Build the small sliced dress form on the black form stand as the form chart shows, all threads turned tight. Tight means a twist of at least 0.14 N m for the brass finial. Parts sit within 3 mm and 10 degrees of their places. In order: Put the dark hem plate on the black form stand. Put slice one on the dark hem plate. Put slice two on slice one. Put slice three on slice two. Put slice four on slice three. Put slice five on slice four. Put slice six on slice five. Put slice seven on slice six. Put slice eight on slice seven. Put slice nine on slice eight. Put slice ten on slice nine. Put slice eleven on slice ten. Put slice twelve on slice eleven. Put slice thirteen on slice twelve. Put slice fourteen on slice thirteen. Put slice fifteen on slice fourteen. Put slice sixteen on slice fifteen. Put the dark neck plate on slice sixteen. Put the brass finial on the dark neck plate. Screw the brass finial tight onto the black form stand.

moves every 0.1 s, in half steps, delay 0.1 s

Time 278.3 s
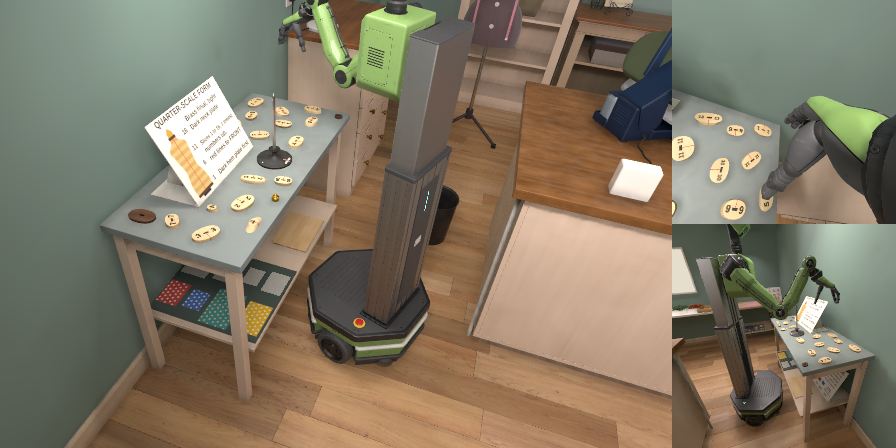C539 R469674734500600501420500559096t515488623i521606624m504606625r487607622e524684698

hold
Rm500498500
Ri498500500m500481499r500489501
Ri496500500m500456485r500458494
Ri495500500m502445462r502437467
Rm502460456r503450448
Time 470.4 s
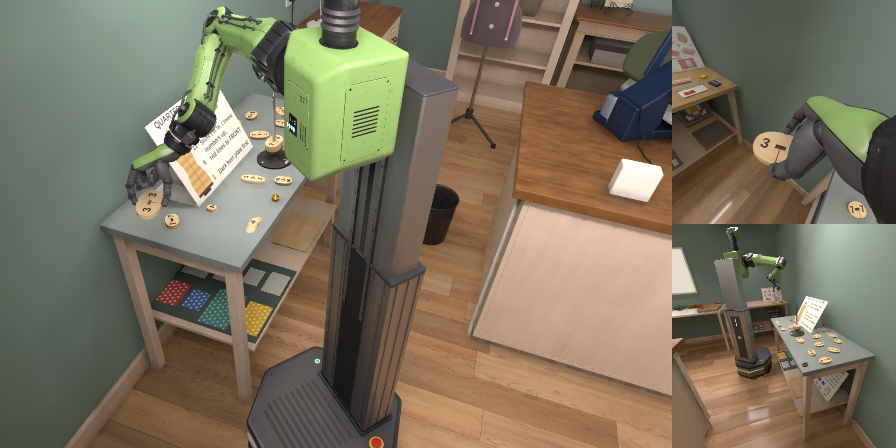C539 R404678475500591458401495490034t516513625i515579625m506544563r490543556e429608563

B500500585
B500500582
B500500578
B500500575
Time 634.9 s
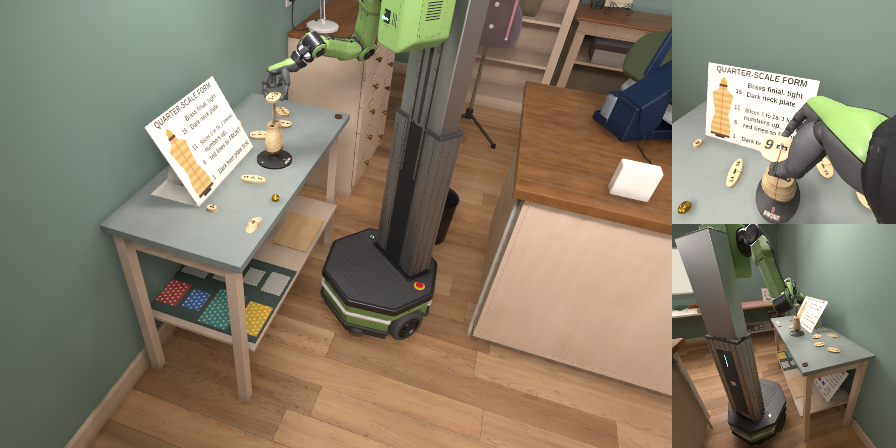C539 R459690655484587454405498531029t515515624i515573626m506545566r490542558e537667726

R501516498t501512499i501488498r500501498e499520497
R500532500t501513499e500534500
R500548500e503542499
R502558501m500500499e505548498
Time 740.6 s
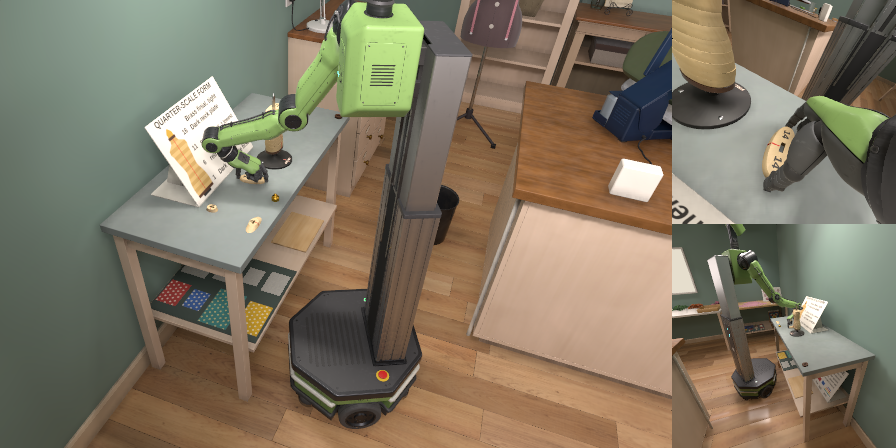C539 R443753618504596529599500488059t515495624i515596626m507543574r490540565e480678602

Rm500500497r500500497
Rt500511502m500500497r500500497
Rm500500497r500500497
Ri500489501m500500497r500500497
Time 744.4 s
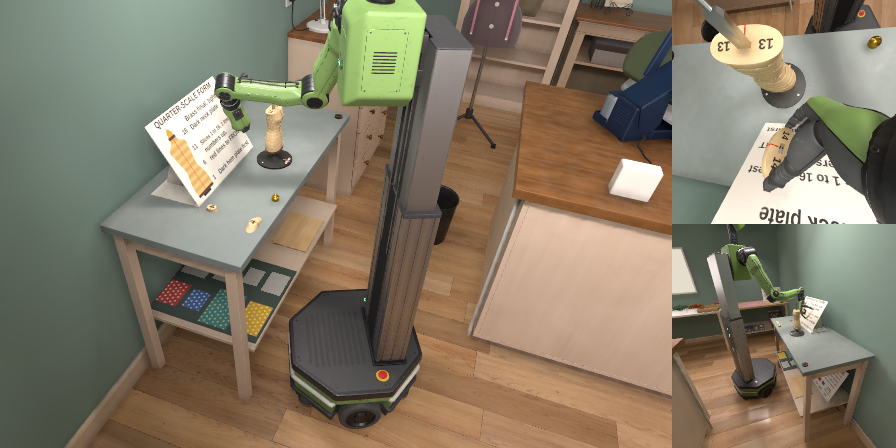C539 R425714658465550579551581471059t515495625i515594626m507544563r490542556e498670630

R504476555515518534500
R504476555513518533500
R504478555512516535500
R504480555510514534500
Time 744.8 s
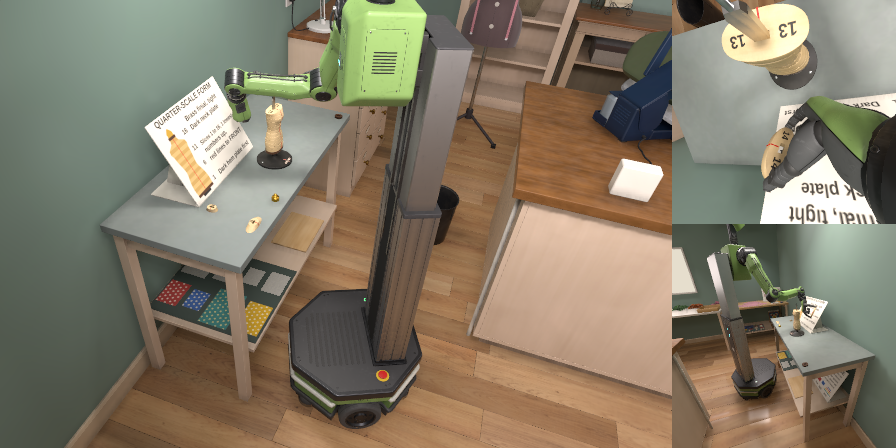C539 R425709670466534587527593474059t515495625i515594626m507544563r490542556e504667638

R504480557510514536500
R503478559509514538500
R503478559507512537500
R500480560504510538500
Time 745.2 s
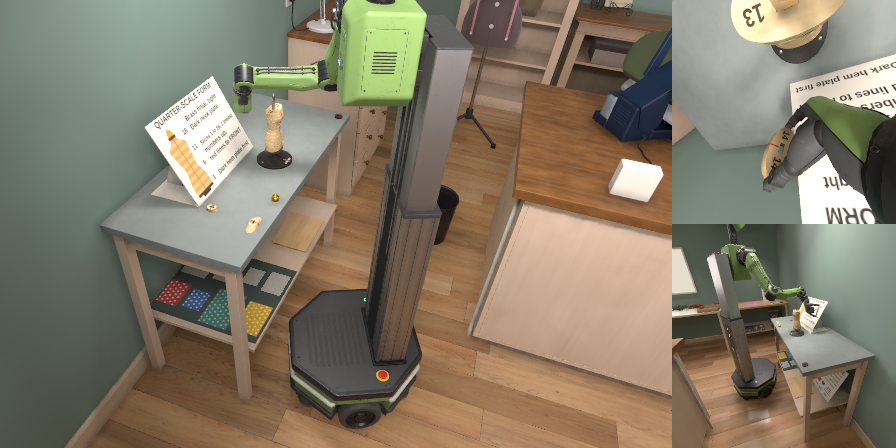C539 R426704683468520593499598479059t515495625i515594626m507544563r490542556e510661648

R498480559502508539500
R496478559500506539500
R495474558497504540500
R492474555494502538500
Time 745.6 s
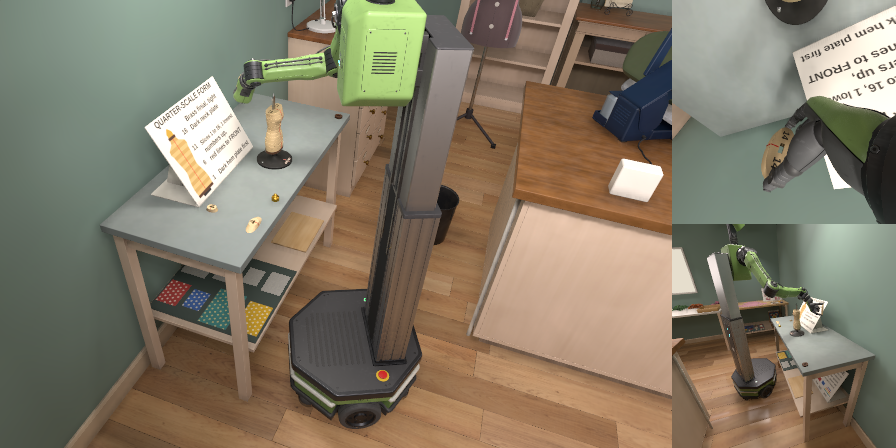C539 R426699695469510594471594480059t515495625i515594626m507544563r490542556e515652658

R488472553491498539500
R485470550487496538500
R481468542484494535500
R481470533482492530500
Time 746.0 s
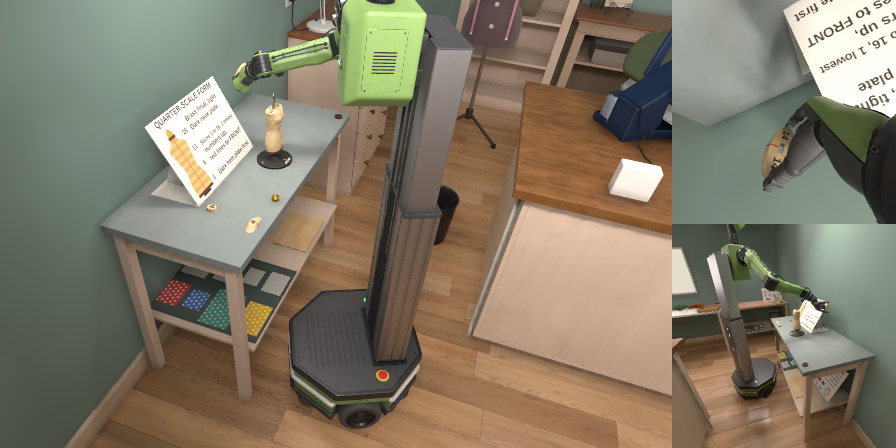C539 R423693706465508593447581473059t515495625i515594626m507544563r490542556e517640666

R486478518488494519500
R495490507
hold
R500500500500500500500
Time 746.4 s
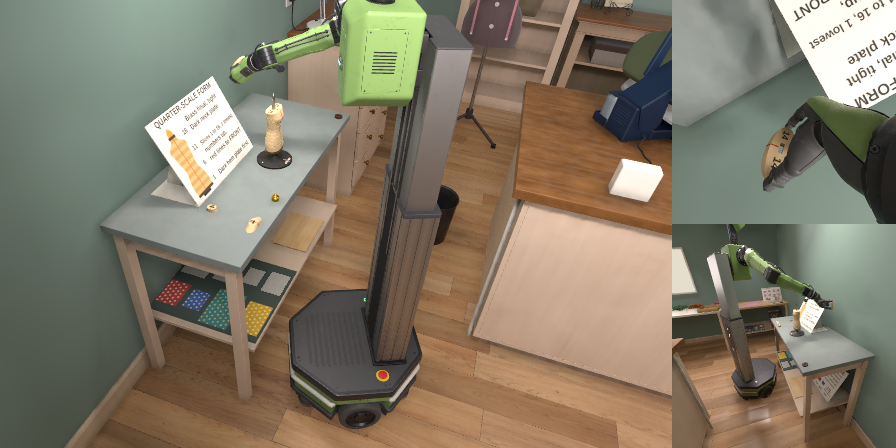C539 R420690709461511592440572466059t515495625i515594626m507544563r490542556e517634669

hold
hold
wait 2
R499500497
hold
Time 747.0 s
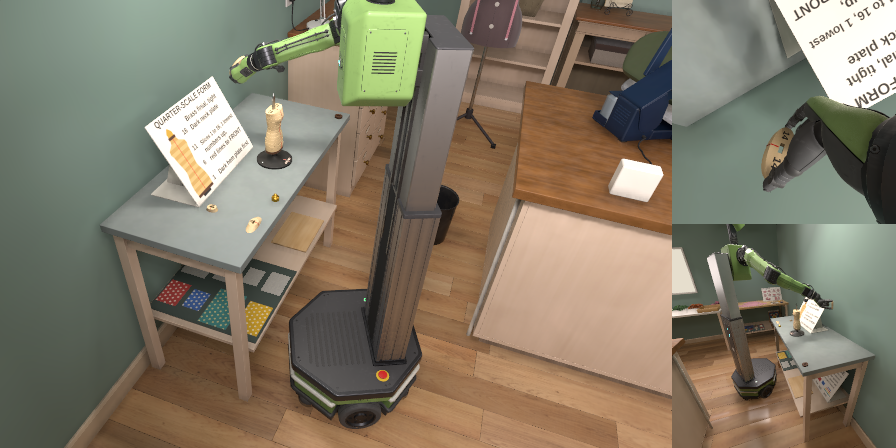C539 R420690709461511591440572466059t515495625i515594626m507544563r490542556e517634669

R499500497
hold
hold
hold
R489484506489494511500
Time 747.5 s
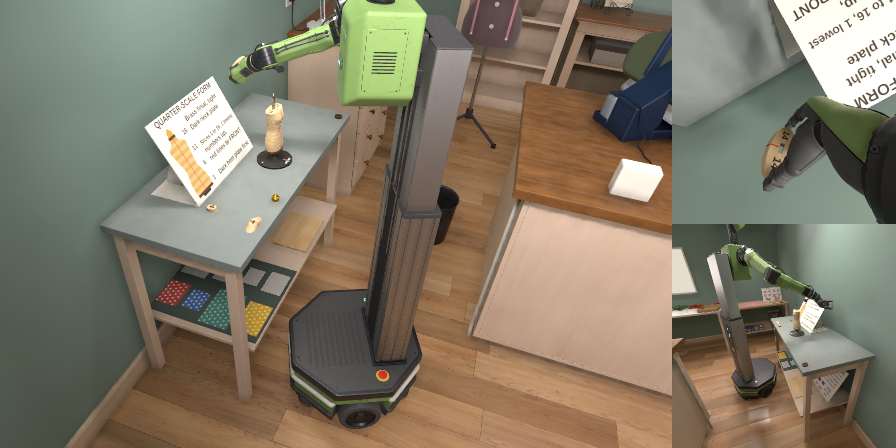C539 R420690709461511592440572466059t515495625i515594626m507544563r490542556e517635669

R480470514482490519500
R482474512484490513500t500510501i500488501r499501500
R494492504493496506500
hold
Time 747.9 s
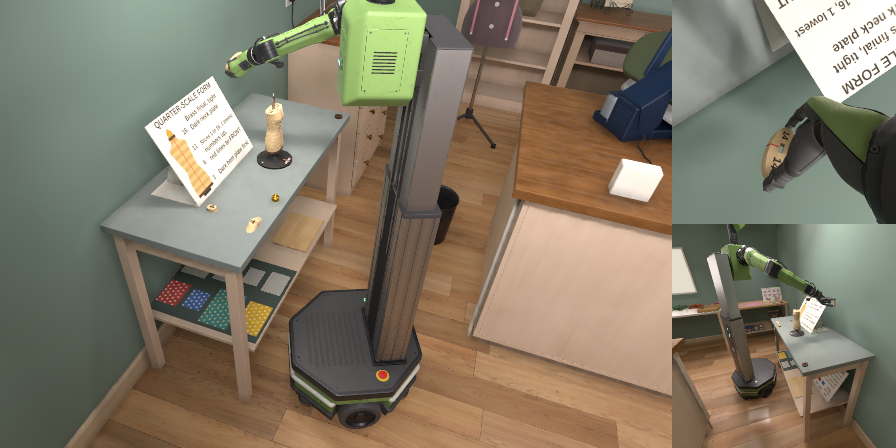C539 R417686711455515588436563456059t515495625i515594626m507544563r489543556e516627672

hold
hold
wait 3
R500498500500500500500
hold
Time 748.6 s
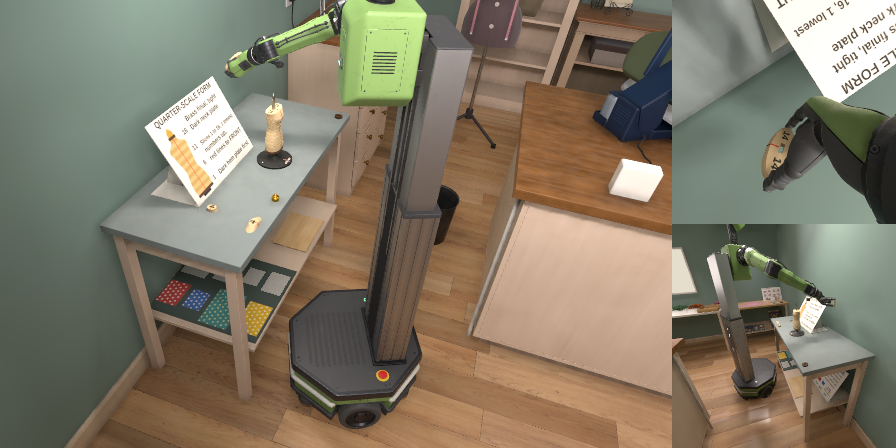C539 R417686711455515588436563456059t515495625i515594626m507544563r489543556e516627672

R501500498
hold
hold
R495492502495496502500
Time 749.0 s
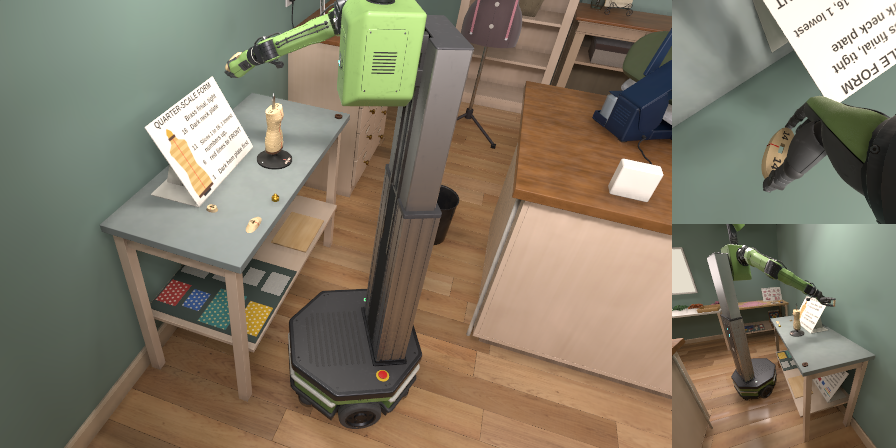C539 R417686711455515588436563456059t515495625i515594626m507544563r489543556e516627672

R490482505487490506500
R480472501480486507500
R472468494474482507500
R468464483470480505500
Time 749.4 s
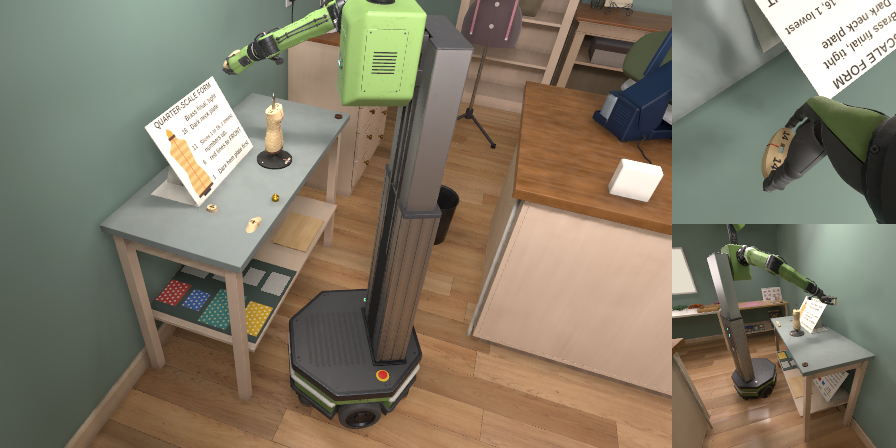C539 R414682711448522583437555446059t515495625i515594626m507544563r489543556e513617675

R465462474468480500500
R464460467467482496500
R464458460468482494500
R467458453467482491500
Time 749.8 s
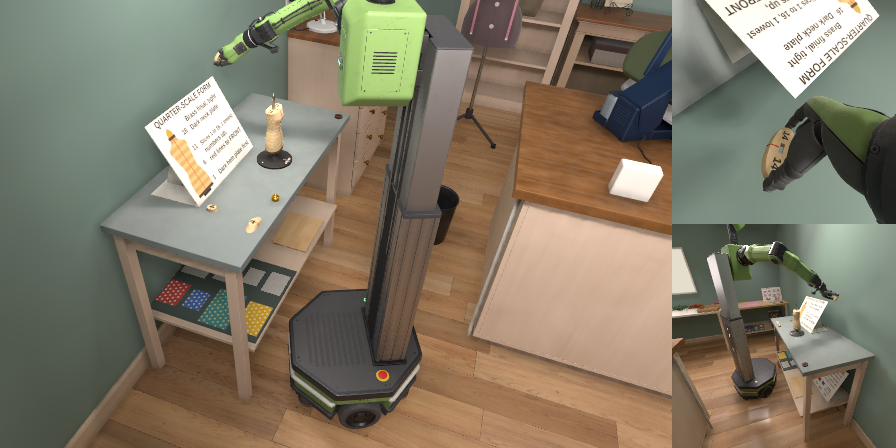C539 R406675705438540568446540426059t515495625i515594626m507544563r489543556e505602676

R469456447468482490500
R470456443469482486500
R473452438470484484500
R476450435470484482500
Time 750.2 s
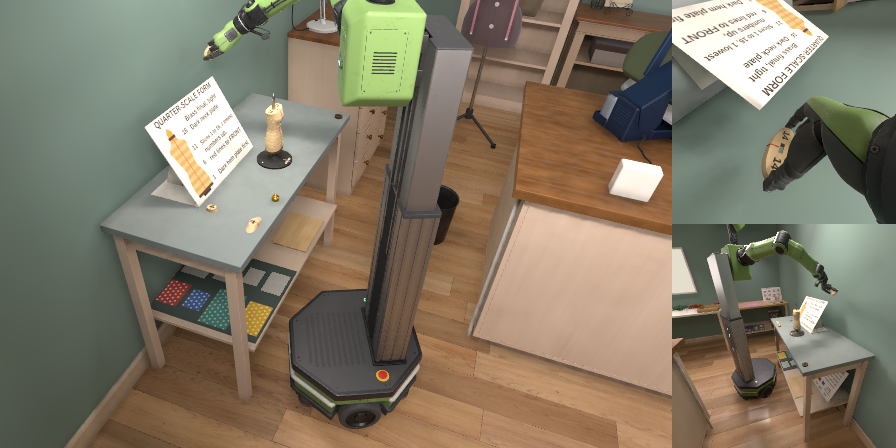C539 R400667693435558548459526413059t515495625i515594626m507544563r489543556e496590673

R477444431471484480500
R483440429475484477500
R486438426475486475500
R491434424476486473500
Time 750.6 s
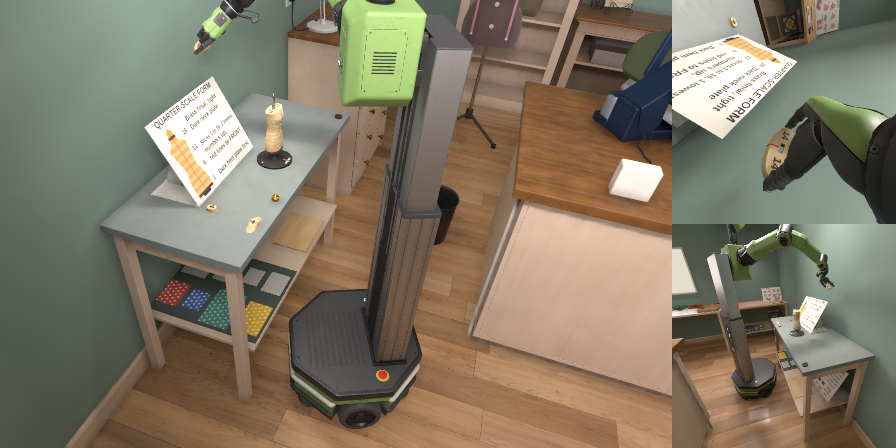C539 R395656678441575528472513405059t515495625i515594626m507544563r489543556e487579668

R496426421479486472500
R502422423480486473500
R507420426483488472500
R513418428485490473500
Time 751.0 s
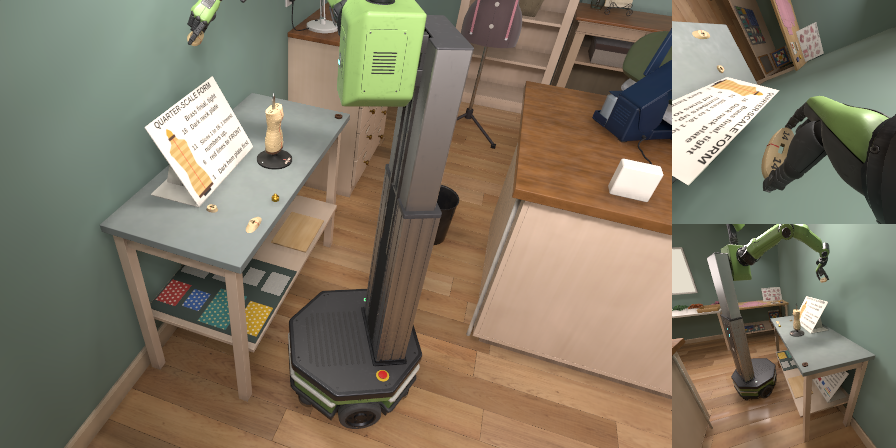C539 R395642662455589511483503402059t515495625i515594626m507544563r489543556e481568661

R519418430487490473500
R524418432489490472500
R529416436492490471500
R534416440494492472500
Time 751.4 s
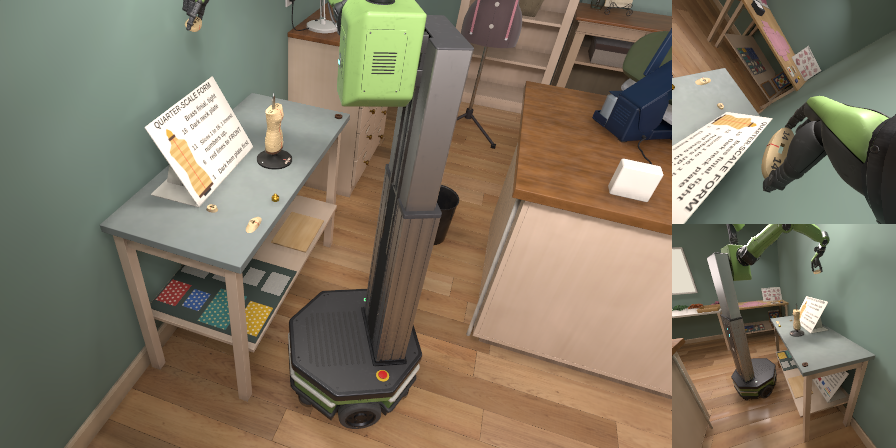C539 R400625647473596501490498401059t515495625i515594626m507544563r489543556e478558653

R540416442496492473500
R547418445496492473500
R552420449498492471500
R557422453500494472500
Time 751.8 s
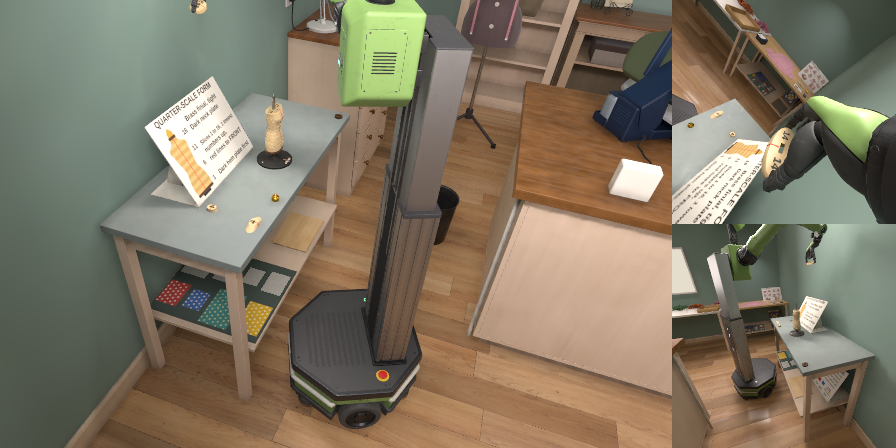C539 R409608635493600497495497400059t515495625i515594626m507544563r489543556e479548647

R562424456501494470500
R566426457503496469500
R568432462506496468500
R559446469506498472500
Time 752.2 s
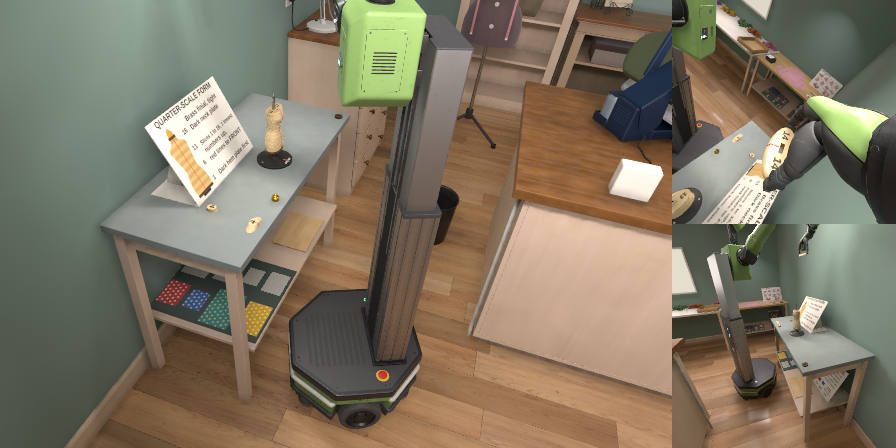C539 R422592626514599500498500400059t515495625i515594626m507544563r489543556e483540641

R546464481504498478500
R524482492
R509494499500500496500
Rt499511502i502488501
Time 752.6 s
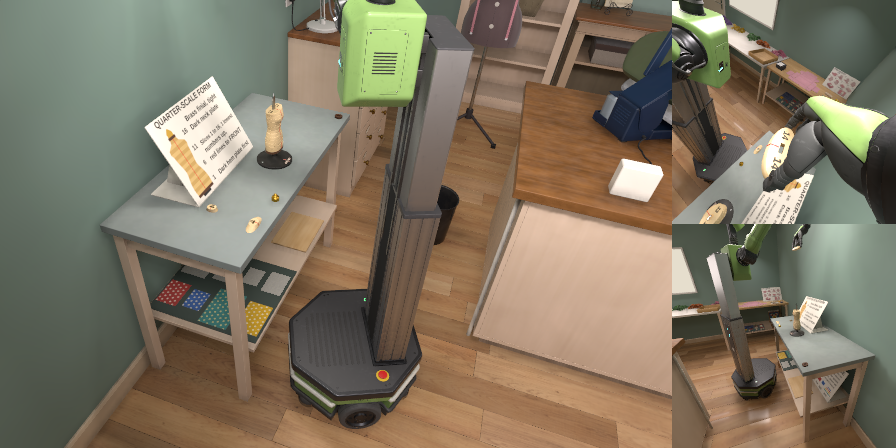C539 R431585623526597503500503400059t515495625i515594626m507544563r489543556e486537639

hold
hold
hold
B500500496
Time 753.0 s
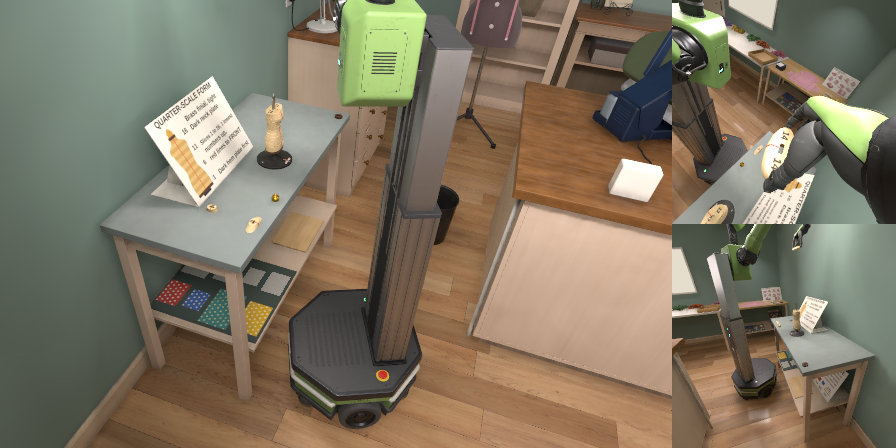C539 R431585623526596503499503400059t514494625i516593626m507544563r489543556e486537640

Rt501511502i499489501 B500500483
B500500465
B500500448
R505498504 B500500437
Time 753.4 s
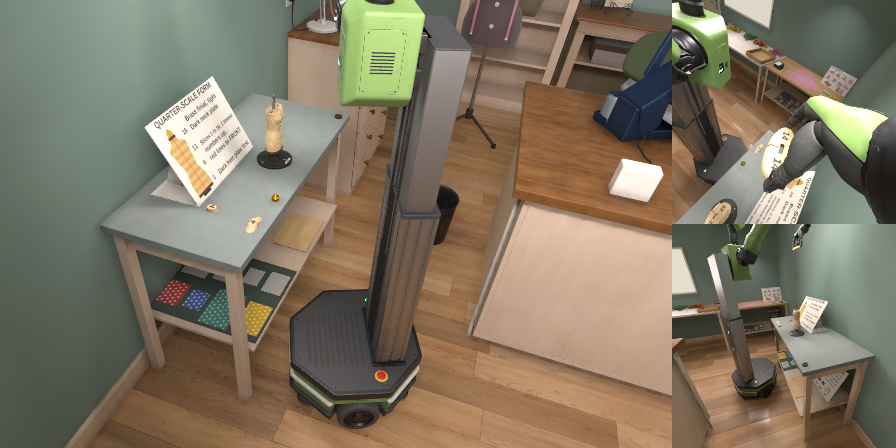C539 R435586629527596501493503400059t515495625i515593626m507544563r489543556e493537644

B500500432
B500500434
B500500442
B500500457
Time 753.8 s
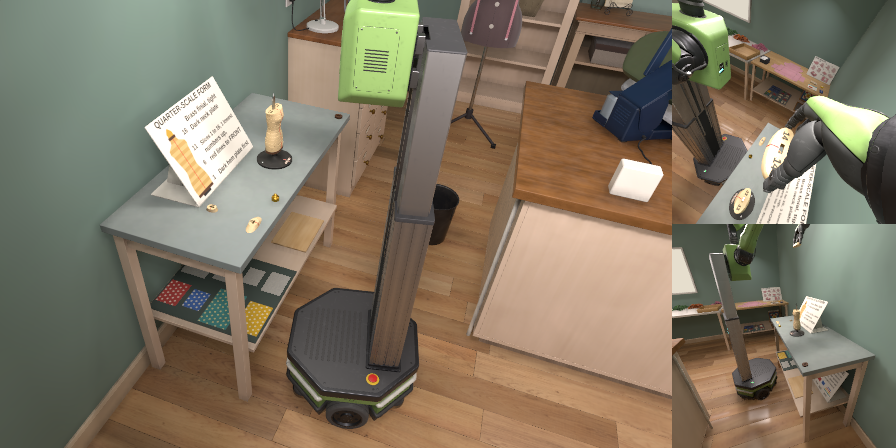C539 R453585649526596496474503403059t515494625i515593626m507544563r489543556e511537652

R497500497 B500500475
hold
hold
hold
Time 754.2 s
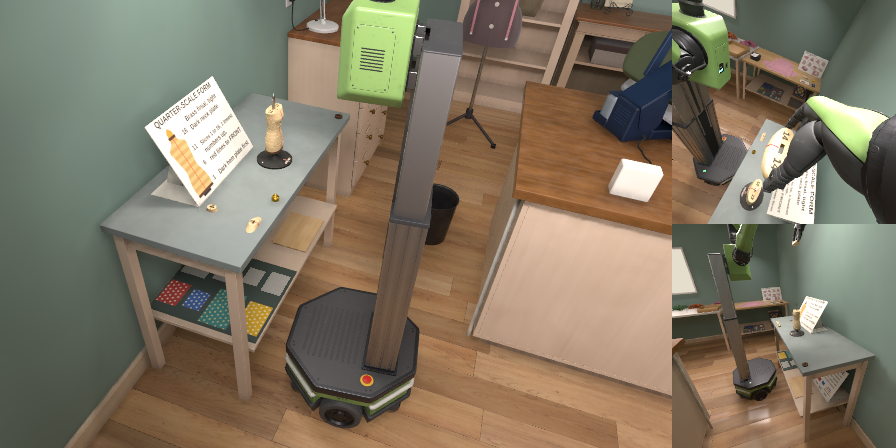C539 R459585655526597494468503405059t515494625i515593626m507544563r489543556e516537654

R499500497
hold
hold
hold
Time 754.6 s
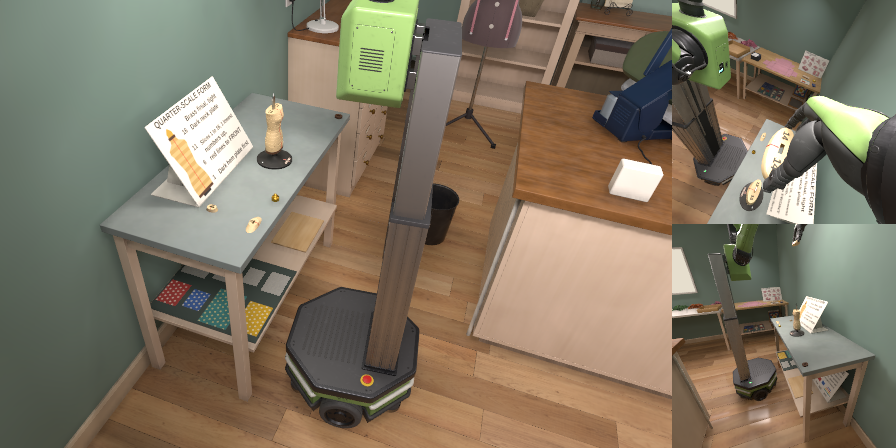C539 R458586655526596494468503405059t515494625i515593626m507544563r489543556e516537654

hold
hold
R500502500
R500508500e500508500
R500516500e500518500
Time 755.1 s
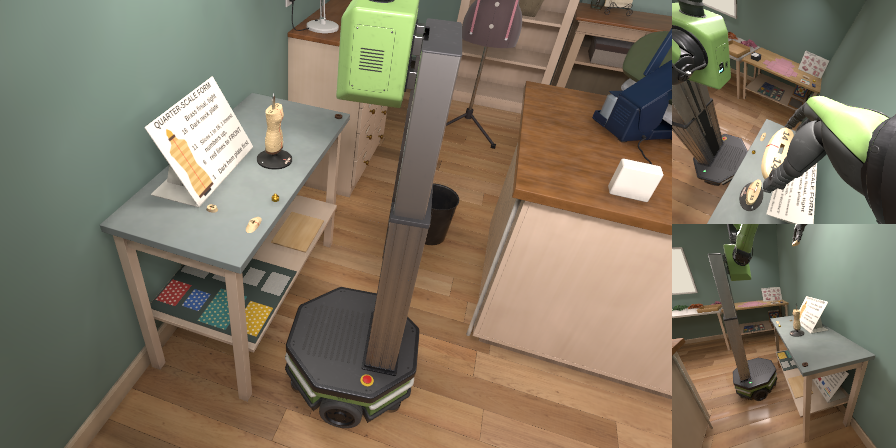C539 R458586655526596494468503405059t515494625i515593626m507544563r489543556e515537654

R501524498e501526498
R500530500e500532500
R500536500e500538500
R500542500e500542500
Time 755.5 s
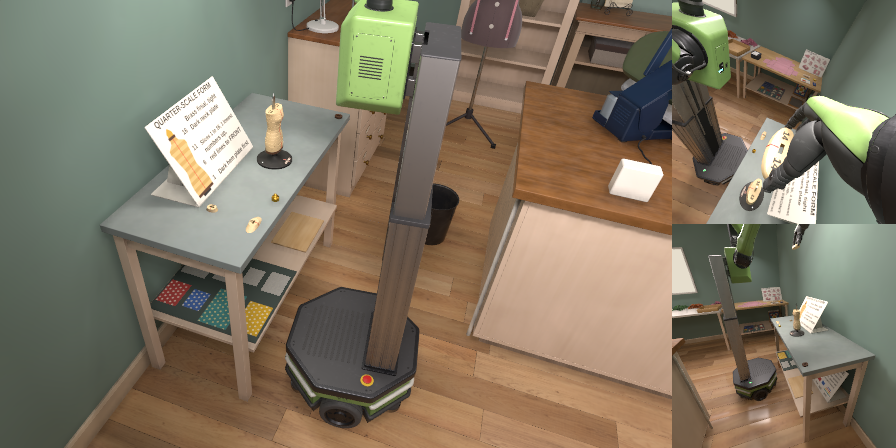C539 R458592655526596494468503405059t515494625i515593626m507544563r489543556e515544654

R501550498e499546502
R501556498e499550504
R500554500e499550504
R502550501e499548502
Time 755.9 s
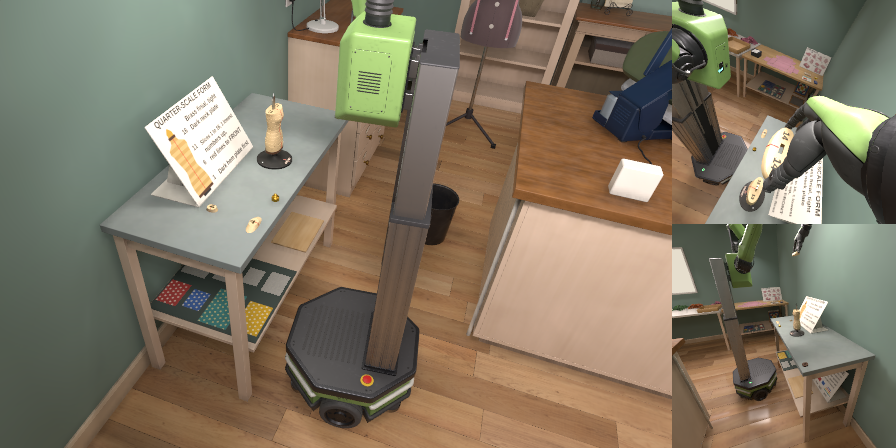C539 R458603654526596494468503405059t515494625i515593626m507544563r489543556e515554654

R502548501t501511502e500548500
R503548499e500548500
R503548499e500546500
R502546501e500546500
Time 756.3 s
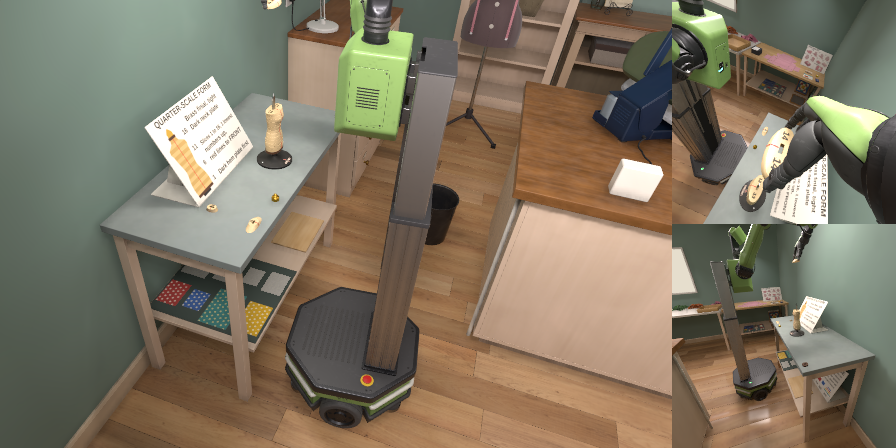C539 R458613654526596494468502405059t515495625i515593626m507544563r489543556e515564654

R500546500e500546500
R500546500e500546500
R501548498e500546500
R503548499e500548500
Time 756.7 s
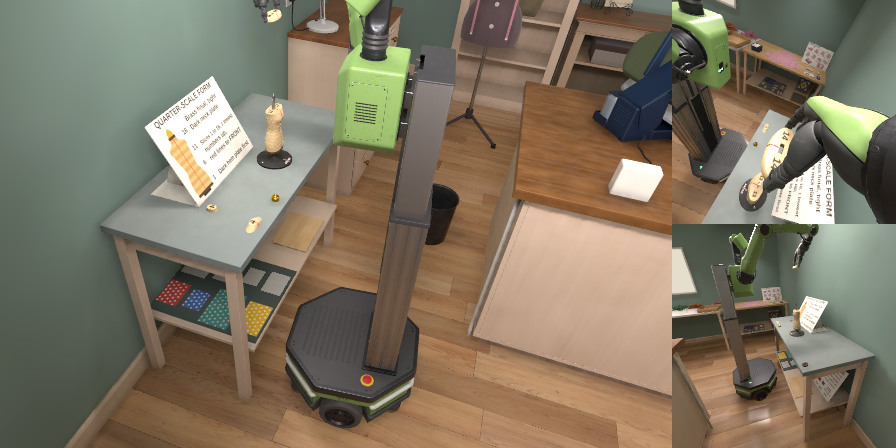C539 R458623654526596494468503405059t515495625i515593626m507544563r489543556e515574654

R502548501e499548502
R502550501e499548502
R500550500e499548502
R501546498e500546500
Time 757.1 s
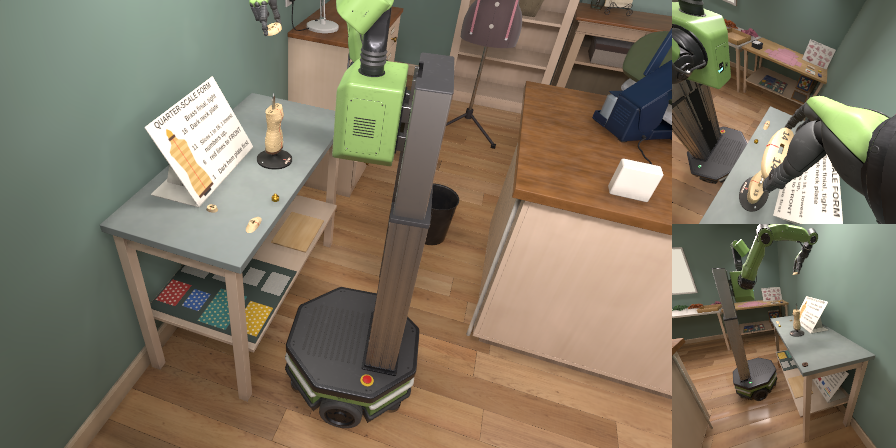C539 R458634655526596494468502405059t515495625i515593626m507544563r489543556e515584654

R503546499e500546500
R503548499e500546500
R502548501e499548502
R500548500e500546500
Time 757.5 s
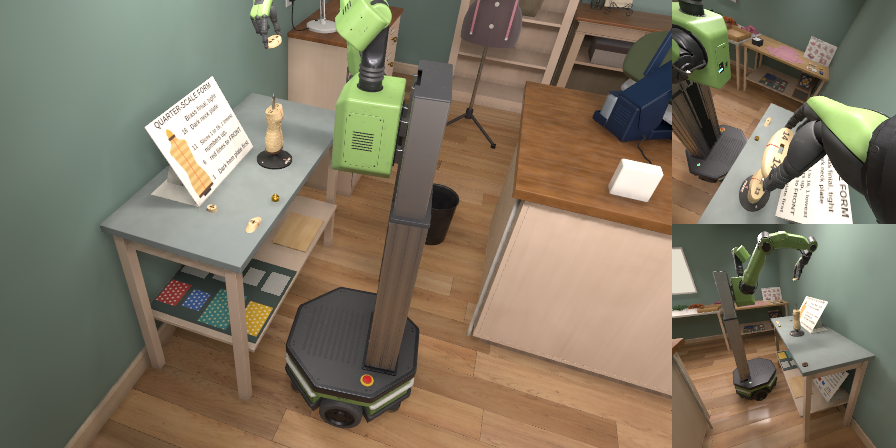C539 R458643654526596494468502405059t515495625i515593626m507544563r489543556e515594654

R500548500e500546500
R500548500e500546500
R502548501e499548502
R502548501e500546500
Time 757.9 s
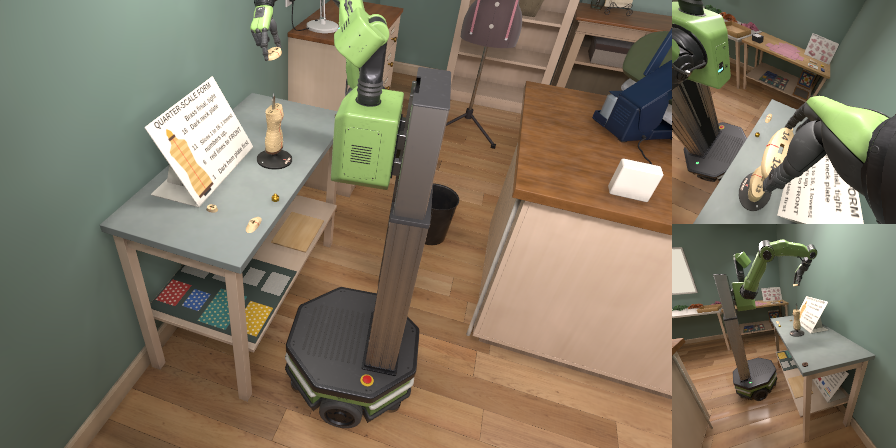C539 R458653654526596494468502405059t515495625i515593626m507544563r489543556e515604654

R502548501e500546500
R501548498e500546500
R501550498e500548500
R500546500e500546500
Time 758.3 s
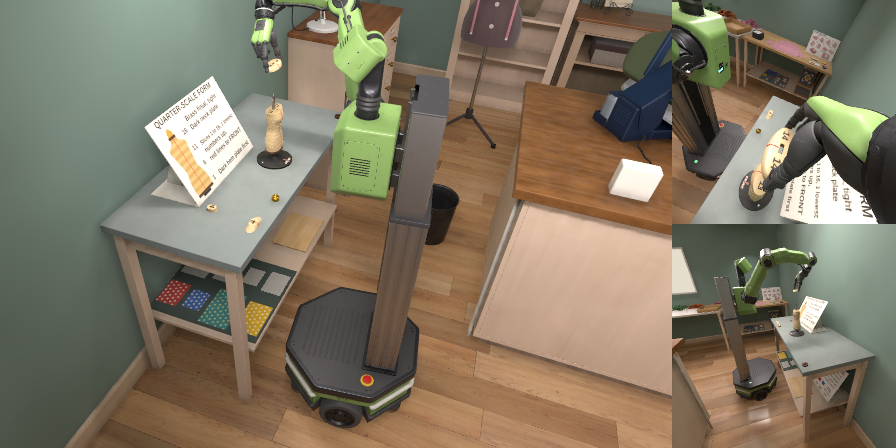C539 R458663654526596494468502405059t515495625i515593626m507544563r489543556e515614654

R502548501e500548500
R502548501e500546500
R503548499e500546500
R500542500e501544498
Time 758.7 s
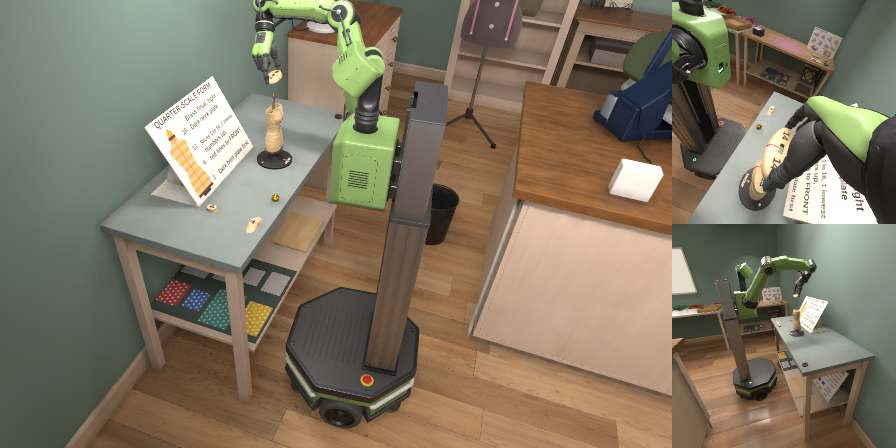C539 R458673654526596494468502405059t515495625i515593626m507544563r489543556e515624654

R500538500e501544496
R500530500e501536498
R501522498e501526498
R501516498e500516500
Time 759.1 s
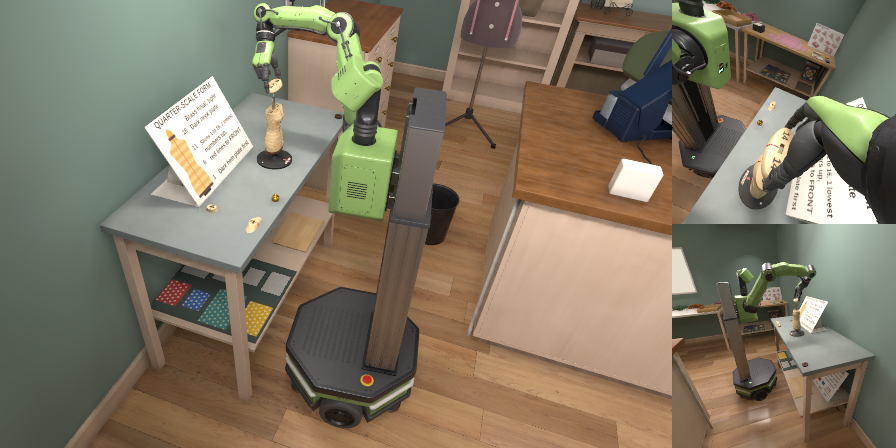C539 R458680655526596494468503405059t515495625i515593626m507544563r489543556e516631654

hold
hold
hold
R498504499
R496508499500498500500
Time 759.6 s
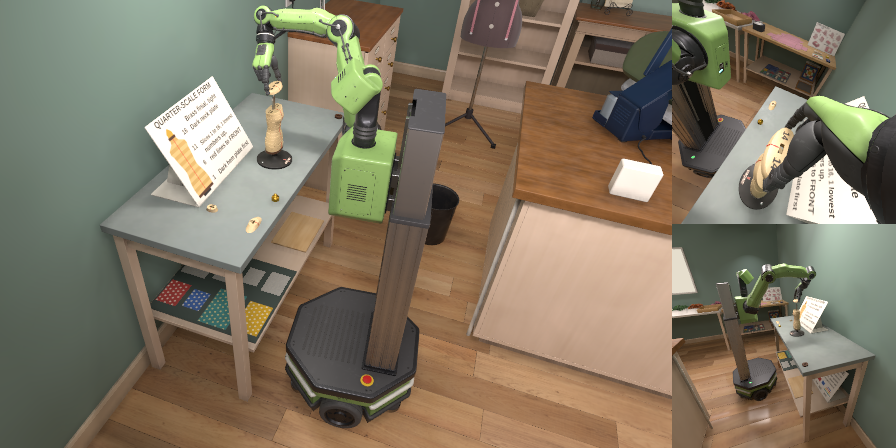C539 R459681654526596494468503405059t515495625i515593626m507544563r489543556e516632654

R494512498501496498500
R496512499
R498512499
R500512500498500499500
